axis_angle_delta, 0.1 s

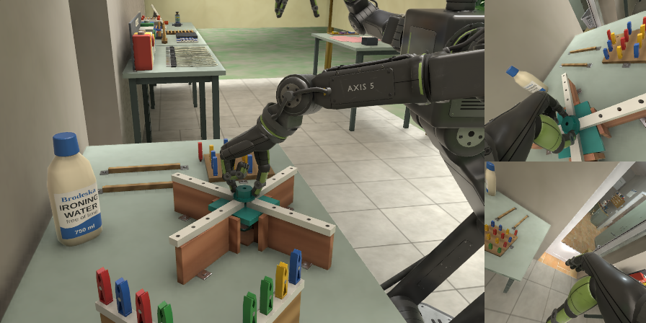R 353 -382 383, 0 0 -100, 100 0 0, 96, tips 15 -12 123, 21 106 124, 4 106 125, -13 107 122, -28 104 102. L 513 314 107, 1 -1 -100, -92 39 -1, 16, tips 15 -25 124, 15 -69 126, 6 -43 71, -10 -40 63, -21 -39 57. Base. Camera 506 1062 464, 1 -93 -38, -100 -1 0

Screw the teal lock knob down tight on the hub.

right position: 0.0 0.0 0.0; rotation: 0.89 0.46 -0.04 0.1; thumb: 0.0 0.0 0.0
left position: 0.0 0.0 0.0; rotation: 0.38 0.76 -0.52 0.1; gripper: 0.0; thumb: 0.1 -1.8 -0.5; index: 0.3 2.1 -0.7; middle: 0.0 0.0 0.1; ring: 0.0 0.0 0.2; little: 0.0 0.0 0.2
base: 0.0 0.0 0.0
